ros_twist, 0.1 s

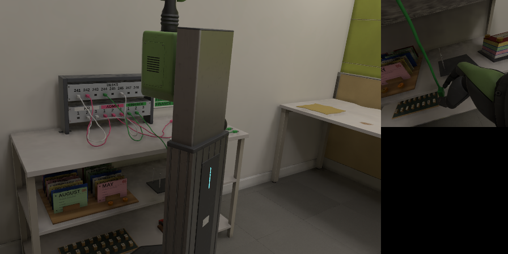R 180 -265 519, 48 50 -72, 67 -74 -7, 14, tips 15 27 124, 15 68 125, 6 43 74, -10 41 66. Base. Camera -685 992 1352, 50 -81 -30, -84 -54 7

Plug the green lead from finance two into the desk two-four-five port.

twist: {linear: {x: 0.000, y: 0.000, z: 0.000}, angular: {x: 0.00, y: 0.00, z: 0.00}}
gripper: {position: 0.009}
thumb: {thumb_x: 0.000, thumb_y: 0.014, thumb_z: 0.000}
index: {index_x: 0.001, index_y: -0.013, index_z: 0.000}
middle: {middle_x: 0.000, middle_y: 0.000, middle_z: 0.000}
ring: {ring_x: 0.000, ring_y: 0.000, ring_z: 0.000}
cmd_vel: {linear: {x: 0.000, y: 0.000}, angular: {z: 0.00}}
